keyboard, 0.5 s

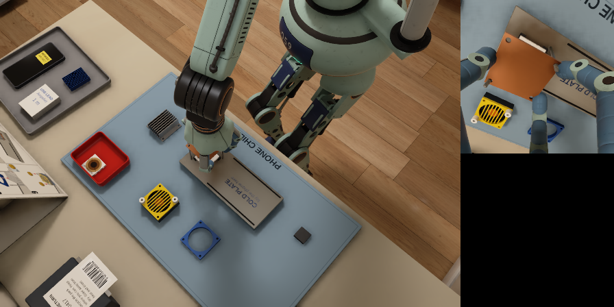R -44 794 417, 0 99 12, 72 8 -68, 58, tips 0 -54 148, 24 17 147, -23 17 147. Base. Camera 888, -1 89 46, 100 1 0

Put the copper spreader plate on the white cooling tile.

> f29 w2 k6 x15
